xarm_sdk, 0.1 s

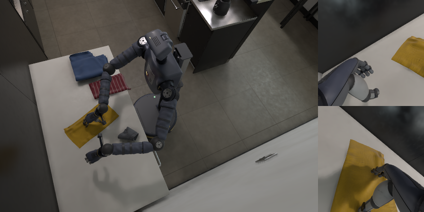R 618 96 794, 2 0 -100, 100 -5 2, 96, tips 15 -11 123, 21 104 125, 4 106 125, -13 106 122, -28 104 103. L 662 354 893, 0 -18 -98, -100 -1 0, 44, tips 15 -17 124, 21 -76 125, 4 -76 125, -13 -77 122, -28 -79 110. Base. Camera 482 687 2252, -26 -34 -90, -91 39 11
right.set_servo_cartesian([617.7, 96.4, 794.1, 179.0, -0.3, 87.0])
right.set_gripper_position(850)
right.move_thumb(15.5, -11.1, 123.3)
right.move_index(21.4, 104.4, 124.7)
right.move_middle(4.4, 106.4, 125.4)
right.move_ring(-12.8, 105.6, 122.0)
right.move_little(-27.6, 103.5, 102.7)
left.set_servo_cartesian([661.9, 354.2, 893.3, -179.9, -10.1, -89.7])
left.set_gripper_position(392)
left.move_thumb(14.6, -17.1, 124.4)
left.move_index(21.1, -76.3, 125.1)
left.move_middle(3.7, -76.4, 125.3)
left.move_ring(-12.7, -77.3, 121.7)
left.move_little(-27.8, -79.1, 109.5)
base.move(0.0, 0.0, 0.0)

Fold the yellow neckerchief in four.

right.set_servo_cartesian([612.0, 90.1, 791.9, 179.4, 0.3, 81.5])
right.move_thumb(15.4, -11.1, 122.3)
right.move_index(21.5, 104.7, 124.2)
right.move_middle(4.2, 104.3, 125.8)
right.move_ring(-12.8, 105.3, 122.0)
right.move_little(-27.6, 103.7, 102.8)
left.set_servo_cartesian([662.3, 354.0, 893.4, -180.0, -10.2, -89.7])
left.set_gripper_position(390)
left.move_thumb(14.8, -17.5, 124.4)
left.move_index(21.0, -75.8, 125.1)
left.move_middle(3.8, -75.8, 125.2)
left.move_ring(-12.7, -77.2, 121.7)
left.move_little(-27.8, -78.9, 109.5)
base.move(-0.1, 0.0, 0.0)
